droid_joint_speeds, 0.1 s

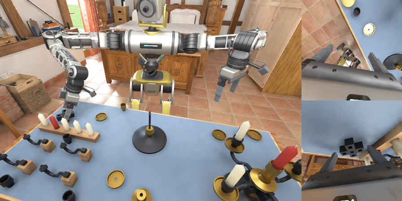R joints 104 68 -118 120 59 -86 -65, 418 -377 46, 26 -43 -87, 85 52 0, 92. L joints 123 74 -110 114 -77 98 -100, 370 340 166, 0 0 -100, 66 -75 0, 110. Torso joints 350. Base. Camera 894 63 488, -81 -6 -59, -8 100 1

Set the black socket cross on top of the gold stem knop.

[-0.08, -0.01, -0.03, -0.07, -0.07, 0.09, 0.00, 0.16, 0.00, 0.00, 0.00, 0.00, 0.00, 0.00, 0.00, 0.00, 0.000, 0.000, 0.000, 0.00]
